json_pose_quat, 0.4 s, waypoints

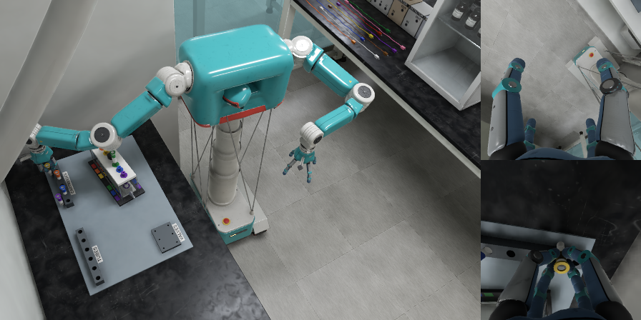R -57 -805 67, 0 1 -100, -86 51 0, 12, tips 0 -11 124, 12 0 125, 0 14 124, -13 0 124. L 394 138 152, 0 0 -100, 0 -100 0, 126, tips 0 73 123, 73 0 123, 0 -73 123, -73 0 123. Base. Camera 1141 -642 1483, -52 33 -79, 44 89 9
{"right": {"position": [-0.057, -0.805, 0.067], "rotation": [0.003, -0.493, 0.870, 0.003], "gripper": 0.012, "thumb": [0.000, -0.011, 0.124], "index": [0.012, 0.000, 0.125], "middle": [0.000, 0.014, 0.124], "ring": [-0.013, 0.000, 0.124]}, "left": {"position": [0.394, 0.138, 0.152], "rotation": [0.001, -1.000, 0.001, 0.001], "gripper": 0.126, "thumb": [0.000, 0.073, 0.123], "index": [0.073, 0.000, 0.123], "middle": [0.000, -0.073, 0.123], "ring": [-0.073, 0.000, 0.123]}, "base": [0.000, 0.000, 0.000]}

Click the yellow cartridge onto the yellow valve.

{"right": {"position": [-0.052, -0.789, 0.124], "rotation": [0.002, -0.493, 0.870, 0.003], "gripper": 0.000, "thumb": [0.000, 0.007, 0.113], "index": [-0.014, 0.000, 0.107], "middle": [0.000, -0.011, 0.108], "ring": [0.009, 0.000, 0.109]}}
